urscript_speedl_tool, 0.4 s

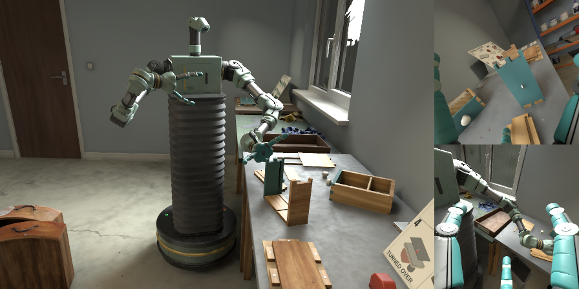R -110 165 1364, 88 13 46, 39 34 -85, 142, tips 0 -82 147, 71 41 147, -71 41 147. L 220 420 1084, 27 0 -96, -96 0 -27, 142, tips 0 109 128, 95 -55 129, -96 -56 129. Base. Camera 1365, 0 31 95, 100 -1 0

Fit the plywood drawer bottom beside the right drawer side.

speedl(in_tool([0.000, 0.001, -0.001, 0.00, 0.00, 0.00]), a=5) # right
rq_move(0) # right
set_thumb([0.000, 0.000, 0.000]) # right
set_index([0.000, 0.000, 0.000]) # right
set_middle([0.000, 0.000, 0.000]) # right
speedl(in_tool([0.012, -0.040, -0.033, 0.09, -0.30, -0.49]), a=5) # left
rq_move(0) # left
set_thumb([0.000, -0.026, 0.016]) # left
set_index([-0.034, 0.020, 0.026]) # left
set_middle([0.034, 0.019, 0.026]) # left
set_base([0.000, 0.000, 0.000])
